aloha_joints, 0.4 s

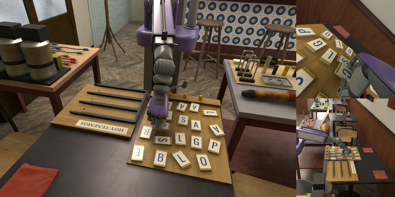R joints -16 73 27 -9 -36 15, 626 158 27, 0 0 -100, 99 11 0, 14, tips 17 24 104, 17 74 105, 7 33 76, -8 29 69, -17 31 61. Torso joints 619. Base. Camera 1177 249 545, -80 -21 -57, -28 96 3
[-0.271, 1.269, 0.027, -0.162, -0.634, 0.265, 0.15, 0.017, 0.024, 0.104, 0.017, 0.074, 0.105, 0.007, 0.033, 0.076, -0.008, 0.029, 0.069, -0.017, 0.031, 0.061, 0.619, 0.000, 0.000, 0.000]

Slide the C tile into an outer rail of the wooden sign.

[-0.060, 1.317, 0.021, 0.294, -0.719, -0.480, 0.11, 0.017, 0.026, 0.104, 0.017, 0.071, 0.104, 0.007, 0.033, 0.077, -0.008, 0.029, 0.069, -0.017, 0.031, 0.062, 0.619, 0.000, 0.000, 0.000]
